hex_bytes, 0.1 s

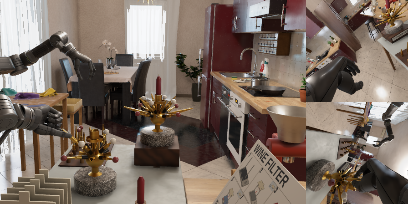R -256 294 924, 83 45 32, -36 0 93, 0, tips 15 36 125, 16 57 126, 7 45 64, -10 42 57, -22 42 51. L -333 207 1575, 9 100 1, -99 9 -9, 26, tips 15 -26 125, 21 -67 125, 4 -67 125, -12 -67 122, -28 -70 109. Base. Camera 1391, 0 20 98, 100 -2 0

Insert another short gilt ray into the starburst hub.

80B7F880680B7FF7EAFFF8008008008008008008008008008008008008008008007FF7FC802800800800BC0800800800800800800800800800800800800800800800800800800
